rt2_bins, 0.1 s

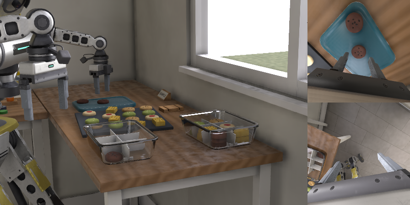R 360 -355 1000, 1 0 -100, -28 -96 0, 110. L 154 586 851, 0 0 -100, 30 95 0, 60. Base. Camera 884 -1376 1268, -24 94 -22, 97 24 -3

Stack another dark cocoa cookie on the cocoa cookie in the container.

0 128 128 128 128 128 128 0 128 128 122 128 128 128 117 128 128 128
